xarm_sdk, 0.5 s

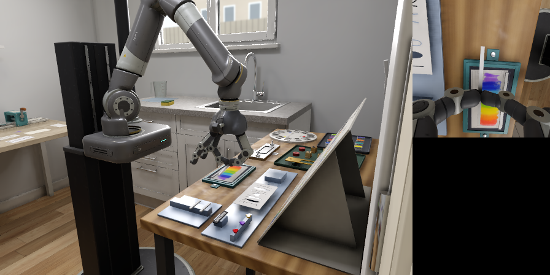R 470 44 60, -1 -1 -100, -100 -2 1, 0, tips 0 -13 158, 30 111 167, 0 8 160, -30 111 167. Camera 864 -718 379, -51 82 -26, 85 52 -2
arm.set_servo_cartesian([470.2, 43.8, 59.6, 179.7, -0.5, -88.8])
arm.set_gripper_position(0)
arm.move_thumb(0.0, -13.4, 158.0)
arm.move_index(30.3, 110.9, 166.9)
arm.move_middle(0.0, 8.3, 160.0)
arm.move_ring(-30.3, 111.0, 166.9)

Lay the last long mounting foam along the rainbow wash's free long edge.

arm.set_servo_cartesian([479.8, 94.5, 35.9, 179.8, -0.1, -88.6])
arm.move_thumb(0.0, -11.9, 156.8)
arm.move_index(30.3, 111.1, 166.8)
arm.move_middle(0.0, 5.5, 158.0)
arm.move_ring(-30.3, 111.1, 166.8)
